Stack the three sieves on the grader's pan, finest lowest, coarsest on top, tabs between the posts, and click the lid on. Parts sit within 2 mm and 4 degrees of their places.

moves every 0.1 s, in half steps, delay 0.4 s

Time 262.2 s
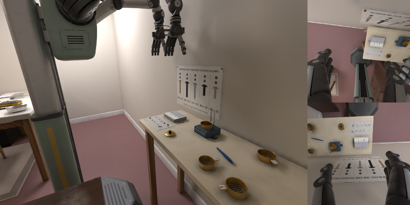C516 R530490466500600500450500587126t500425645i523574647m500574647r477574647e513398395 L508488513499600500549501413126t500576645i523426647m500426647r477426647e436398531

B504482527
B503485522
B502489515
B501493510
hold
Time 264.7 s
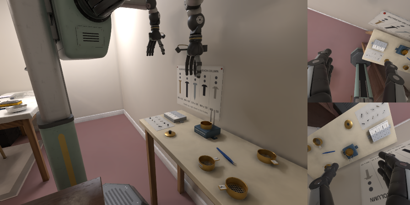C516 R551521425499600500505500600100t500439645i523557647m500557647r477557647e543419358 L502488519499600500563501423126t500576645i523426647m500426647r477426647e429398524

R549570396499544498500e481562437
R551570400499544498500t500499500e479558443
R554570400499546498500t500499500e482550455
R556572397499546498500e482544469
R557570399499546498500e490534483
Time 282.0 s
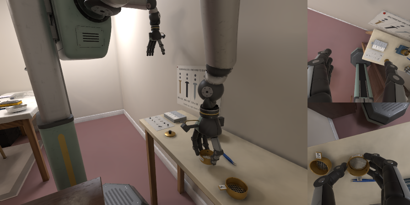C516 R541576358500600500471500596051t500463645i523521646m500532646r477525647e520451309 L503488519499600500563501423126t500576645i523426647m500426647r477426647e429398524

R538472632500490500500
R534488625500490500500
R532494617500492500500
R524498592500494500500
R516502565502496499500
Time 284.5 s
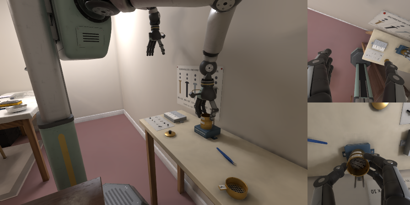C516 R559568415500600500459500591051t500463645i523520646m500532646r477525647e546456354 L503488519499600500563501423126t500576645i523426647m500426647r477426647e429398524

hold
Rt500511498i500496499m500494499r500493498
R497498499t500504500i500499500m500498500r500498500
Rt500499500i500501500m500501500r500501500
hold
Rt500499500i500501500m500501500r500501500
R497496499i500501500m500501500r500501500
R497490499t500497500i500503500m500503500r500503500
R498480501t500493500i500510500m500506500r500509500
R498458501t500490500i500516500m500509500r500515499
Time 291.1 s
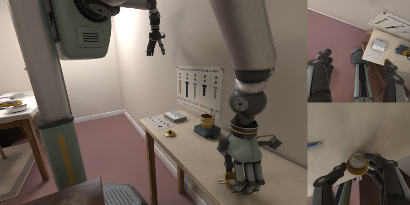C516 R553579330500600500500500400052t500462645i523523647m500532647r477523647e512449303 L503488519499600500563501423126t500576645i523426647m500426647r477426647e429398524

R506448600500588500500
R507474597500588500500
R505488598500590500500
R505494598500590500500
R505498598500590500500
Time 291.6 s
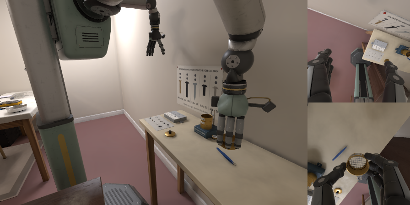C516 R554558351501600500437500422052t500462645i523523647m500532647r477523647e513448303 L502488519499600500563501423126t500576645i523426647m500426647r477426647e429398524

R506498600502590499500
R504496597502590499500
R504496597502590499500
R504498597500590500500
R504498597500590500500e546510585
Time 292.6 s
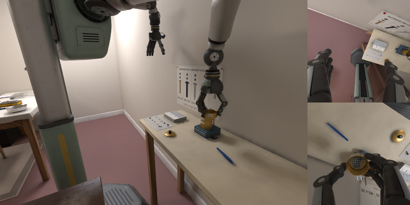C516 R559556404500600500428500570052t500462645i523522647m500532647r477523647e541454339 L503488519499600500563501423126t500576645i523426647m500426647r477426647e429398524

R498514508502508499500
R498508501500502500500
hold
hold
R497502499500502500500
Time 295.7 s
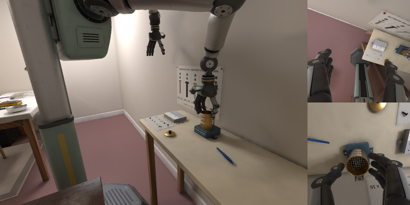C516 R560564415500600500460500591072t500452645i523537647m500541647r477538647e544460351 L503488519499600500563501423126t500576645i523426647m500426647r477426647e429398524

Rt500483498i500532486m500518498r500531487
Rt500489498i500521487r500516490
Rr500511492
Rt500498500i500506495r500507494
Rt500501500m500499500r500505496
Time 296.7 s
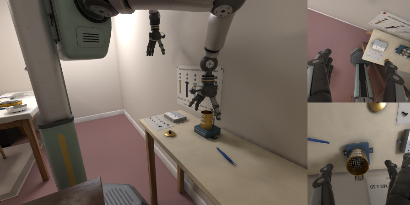C516 R560563415500600500460500591126t500427645i523602629m500571647r477601631e544460350 L503488519499600500563501423126t500576645i523426647m500426647r477426647e429398524

R473476501t500507500m500490500
R466490501t500506500m500489500
R462498501t500506500m500489500e501496502
R457504501t500507500m500488500
R458508503500498500500t500508499m500488500
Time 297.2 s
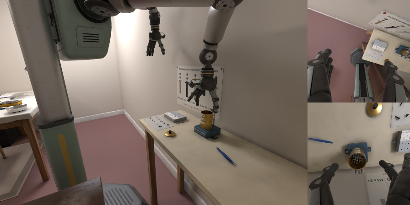C516 R557555415500600500460500591098t500440645i523603629m500556647r477602630e544457348 L502488519499600500563501423126t500576645i523426647m500426647r477426647e429398524

R455514502500498500500t500508500m500488500
R455520502t500509500m500495500
R456524500t500509500m500495500
R458524499t500509500m500496500
R457522501t500509500
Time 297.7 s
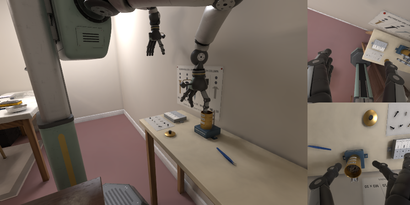C516 R546557416500600500459500591071t500450645i523603629m500538647r477602630e544458348 L503488519499600500563501423126t500576645i523426647m500426647r477426647e429398524

R457524501500498500500t500505500
R458524503t500502499i500499501m500494499r500499500
R457524501i500500501m500499500r500500499
R457524501t500503500m500501500
R456524500t500503500m500498500
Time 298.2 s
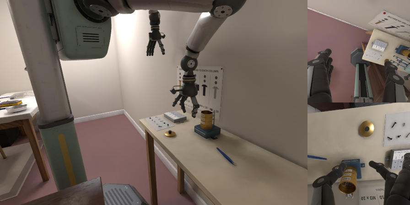C516 R535564416500600500459500591054t500461645i523603629m500533647r477602630e544462350 L503488519499600500563501423126t500576645i523426647m500426647r477426647e429398524

R457524501t500500501m500502500
R459524500t500502500i500501499
R459524500500498500500t500502500m500502500r500502498
R460524502t500503500i500502498
R466522501
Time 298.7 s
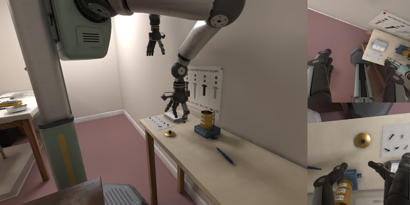C516 R524571416500600500458500591050t500463645i523601631m500530647r477598633e543467353 L503488519499600500563501423126t500576645i523426647m500426647r477426647e429398524

R475518500r500502498e499510514
R487512501
R493506499r500504497
hold
R497500499r500505496
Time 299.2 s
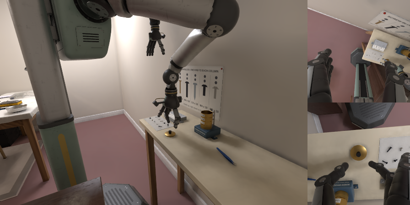C516 R515577417500600500457500591049t500465645i523601631m500532647r477596635e543472357 L502488519499600500563501423126t500576645i523426647m500426647r477426647e429398524

Rr500504496
Rr500504497
Rt500501500i500502498m500499500
R495502498t500505500m500496500
R493510495m500495500
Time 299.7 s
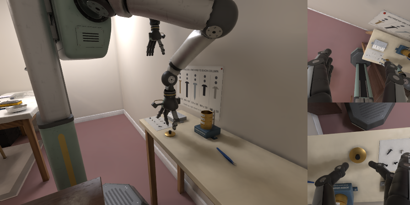C516 R515579417500600500457500591049t500466645i523601631m500532647r477600632e543473357 L502488519499600500563501423126t500576645i523426647m500426647r477426647e429398524

R492518493t500505500m500495500
R493522495t500506500m500495500
R495524498t500506500m500495500
R496524498t500506500m500495500
R499520498t500506500m500495500
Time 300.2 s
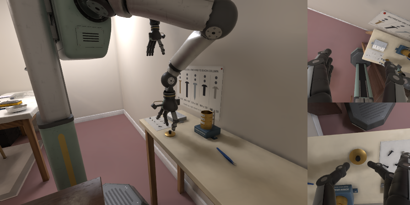C516 R514581416500600500458500591041t500470645i523600631m500528647r477602629e542474357 L502488519499600500563501423126t500576645i523426647m500426647r477426647e429398524

R500514500t500506500m500495500
R497506499t500506500m500495500
Rt500506500m500495500
Rt500506500m500495500
Rt500506499m500495500
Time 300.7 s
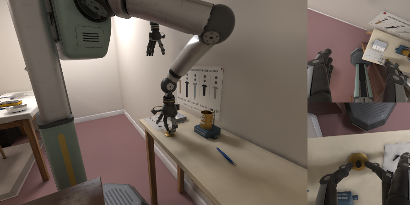C516 R513587416500600500458500591025t500478645i523600631m500521647r477603629e541477357 L503488519499600500563501423126t500576645i523426647m500426647r477426647e429398524

R497500502502500499500t500506499m500495500
Rt500507500m500500499
Rt500501500m500499500
Rt500504498i500501499m500492497r500498501
Rt500508496i500498501m500485494r500494505
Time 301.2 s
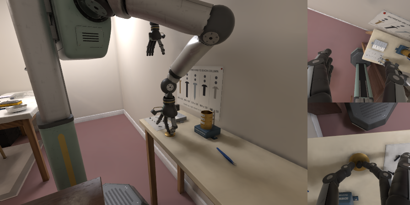C516 R513587416500600500457500591014t500483645i523600631m500515647r477603629e541477358 L502488519499600500563501423126t500576645i523426647m500426647r477426647e429398524

Rt500511495i500495504m500483493r500494505
Ri500494505r500494505
Ri500495503r500494505
Ri500497502r500493505
Ri500498502r500493504
Rt500507498i500494504m500489496r500493504
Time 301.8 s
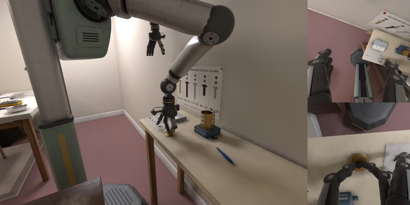C516 R513587416500600500457500591010t500485645i523594636m500513646r477597634e541477357 L503488519499600500563501423126t500576645i523426647m500426647r477426647e429398524

R497496499t500504499i500497502m500493498r500493504
R497488499i500501499r500494504
R504466500i500506496r500496502
R513440499r500499500
R539418501
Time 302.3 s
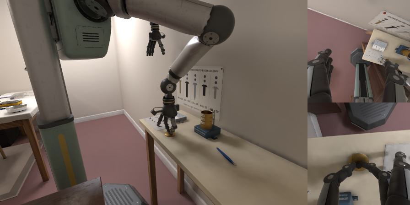C516 R513587416500600500457500591011t500485645i523587641m500513646r477587640e541477357 L502488519499600500563501423126t500576645i523426647m500426647r477426647e429398524

R573404500t500506498m500492497e513434474
R600400498t500507497i500502499m500490496r500499501
R621400498t500508497i500501499m500488495r500497502
R623420497498500501500t500509496m500487494r500496502
R624438499t500510496i500499501m500485494r500496502
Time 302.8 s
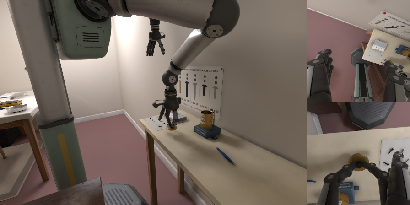C516 R520573416500600501457500590011t500484645i523589640m500514647r477583642e543467352 L502488519499600500563501423126t500576645i523426647m500426647r477426647e429398524

R601464500i500496502m500484494
R571488499
R538504499
R514512501i500496502m500485493r500499500
R500512500i500495503
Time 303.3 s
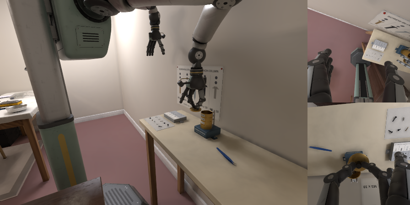C516 R552552415500600500457500590010t500485645i523590640m500513646r477579644e544455347 L503488519499600500563501423126t500576645i523426647m500426647r477426647e429398524

hold
hold
R497502502
R497508502
R497512499
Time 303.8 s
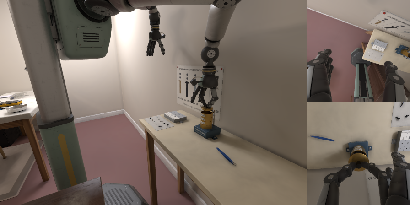C516 R560554415500600500457500590010t500485645i523582643m500513646r477577645e544456348 L503488519499600500563501423126t500576645i523426647m500426647r477426647e429398524

R497512499
R497512499
R497510499
R497506499
R497506502e503498510
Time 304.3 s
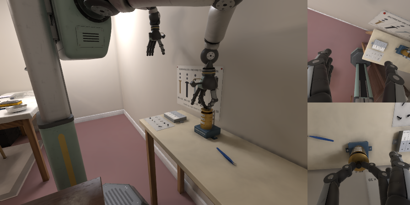C516 R560556415500600500457500590010t500485645i523581644m500513646r477577645e544457348 L503488519499600500563501423126t500576645i523426647m500426647r477426647e429398524

R497506502
R498506501
R497510499
R497512499
R497514499
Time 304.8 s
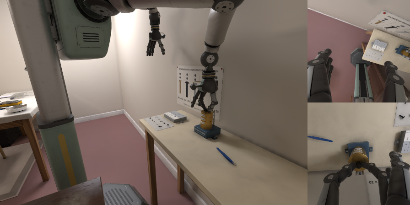C516 R560559415500600500457500590010t500485645i523581644m500513646r477577645e544457349 L502488519499600500563501423126t500576645i523426647m500426647r477426647e429398524

R497516502
hold
hold
hold
R497506499
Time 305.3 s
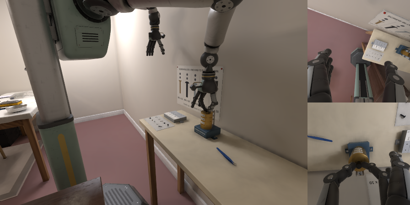C516 R560559415501600500457501590010t500485644i523581644m500513646r477577645e544458350 L502488519499600500563501423126t500576645i523426647m500426647r477426647e429398524

R497496499
R497492499
R497488502
R496488500
hold
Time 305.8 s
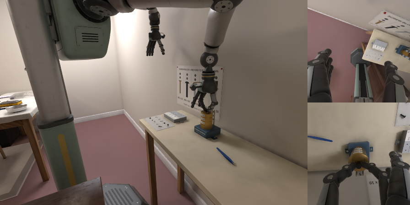C516 R560559415500600499457501590010t500485644i523581644m500513646r477577645e544458350 L503488519499600500563501423126t500576645i523426647m500426647r477426647e429398524

hold
hold
hold
hold
hold
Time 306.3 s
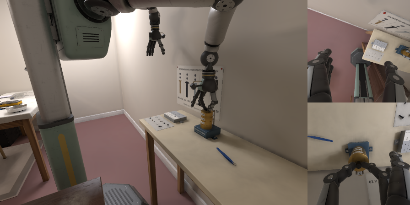C516 R560558415500600500457500590010t500485644i523581644m500513646r477577645e544457349 L502488519499600500563501423126t500576645i523426647m500426647r477426647e429398524

R496500500
R496504500
R498506501
R498504501
hold
hold
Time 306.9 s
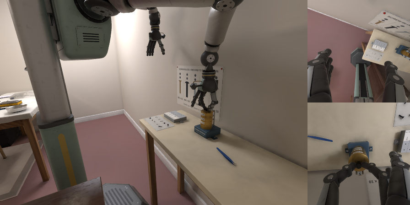C516 R560559415500600500457500590010t500485644i523581644m500513646r477577645e544457349 L503488519499600500563501423126t500576645i523426647m500426647r477426647e429398524

Rt500505498m500492497
R497498499t500499500m500499500
Rm500501500
Rt500499500
Rt500499500m500501500
Rt500498500
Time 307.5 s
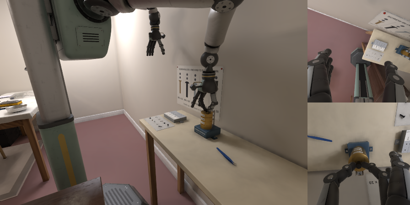C516 R560559415500600500457500590011t500485644i523581644m500513646r477577645e544458349 L503488519499600500563501423126t500576645i523426647m500426647r477426647e429398524

Rt500494500i500501499m500505500r500502499
R496498500t500489500i500511493m500510500r500512494
R496494500t500485500i500516489m500514500r500514492
R497488499t500484500i500516489m500513500r500517490
R498476501t500488500i500511492m500512500r500514490
R497464499t500490500i500507495m500511500r500510493
R494452497t500491500i500505496m500510500r500506495
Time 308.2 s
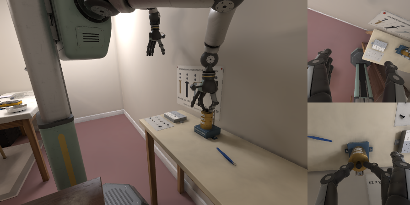C516 R560559415500600500457500590031t500475645i523589639m500523646r477586641e544458349 L503488519499600500563501423126t500576645i523426647m500426647r477426647e429398524

R486444496e502468495
R473442490e499454487
R463446484r500502498e497454483
R456450479e494458478
R457460481e494464481
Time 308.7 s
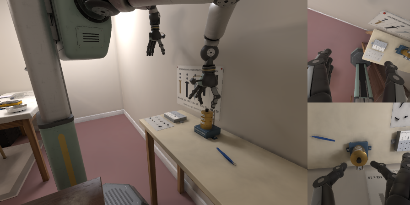C516 R559549414500600500457500590062t500460645i523602630m500539646r477601631e544453347 L503488519499600500563501423126t500576645i523426647m500426647r477426647e429398524

R467472486e496472493
R482484492e499482498
Re501492506
hold
R497498502
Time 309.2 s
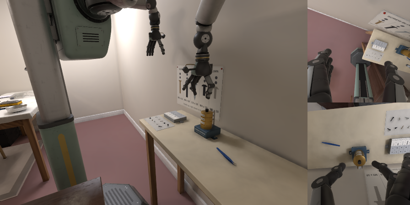C516 R549538410501600500457500590065t500458645i523602629m500540646r477600631e542442341 L502488519499600500563501423126t500576645i523426647m500426647r477426647e429398524

hold
hold
hold
hold
hold
hold
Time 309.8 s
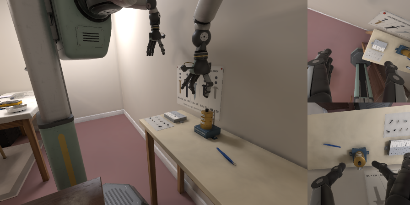C516 R549537409500600500457500590065t500458645i523602629m500540646r477600631e542441341 L503488519499600500563501423126t500576645i523426647m500426647r477426647e429398524

hold
R497498499
hold
hold
hold
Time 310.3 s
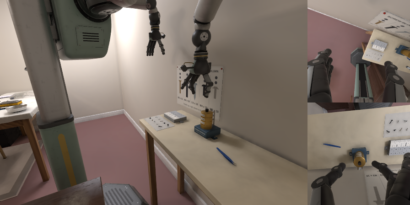C516 R549537409500600500457500590065t500458645i523602629m500540646r477600631e542441341 L503488519499600500563501423126t500576645i523426647m500426647r477426647e429398524

hold
hold
hold
hold
hold
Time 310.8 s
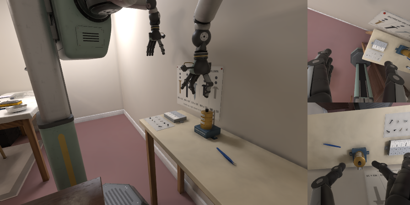C516 R549537409500600500457500590065t500458645i523602629m500540646r477600631e542441341 L503488519499600500563501423126t500576645i523426647m500426647r477426647e429398524

done
